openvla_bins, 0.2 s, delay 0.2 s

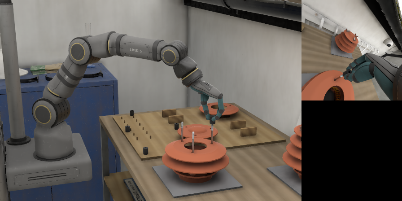R 179 46 1383, 5 95 32, 91 9 -40, 8, tips 13 29 106, 20 52 107, 4 48 105. Base. Camera 628, -1 -96 -28

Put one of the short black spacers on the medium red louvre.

128 130 129 128 128 128 0 128 128 128 128 128 128 128 128 128 128 128 128
